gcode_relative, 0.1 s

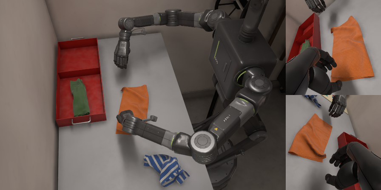R 491 -265 127, 3 9 -100, 34 93 9, 27, tips 15 25 124, 21 68 126, 4 67 125, -12 68 121, -28 70 109. L 519 112 86, 2 -6 -100, -13 99 -6, 35, tips 15 -22 124, 21 -71 125, 4 -72 125, -12 -72 122, -28 -74 109. Base. Camera 572 825 1234, -10 -61 -79, -99 16 0

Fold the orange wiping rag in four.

T1 G91 G1 X0.0 Y-0.4 Z0.0 A0.0 B0.0 C0.0 S26.8
T2 G91 G1 X3.7 Y-5.9 Z-6.4 A0.3 B0.3 C-3.8 S35.3
